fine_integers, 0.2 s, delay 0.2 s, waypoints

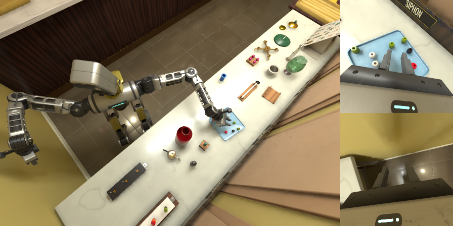R 236 -529 970, 13 -39 -91, -95 -31 0, 45. L 473 654 870, 44 66 -62, 83 -55 0, 27. Base. Camera 618 96 1905, -33 18 -92, 41 91 4
23602,-52940,97040,23086,-16776,4923,4521,47327,65425,87002,-22074,-11830,-10754,2730,0,0,0

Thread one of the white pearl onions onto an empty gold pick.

23605,-52942,97040,23087,-16775,4922,4521,45740,62944,89260,-22087,-11782,-10737,2730,-16,6,-1
